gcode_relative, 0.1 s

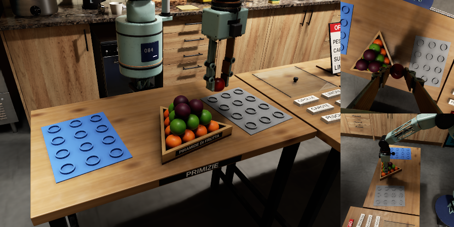R 926 -177 191, 1 1 -100, -1 100 1, 52. Base. Camera 1545 -789 591, -70 47 -53, 55 84 2

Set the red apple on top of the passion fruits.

G91 G1 X-0.5 Y-22.2 Z5.8 A0.0 B0.0 C0.0 S50.2
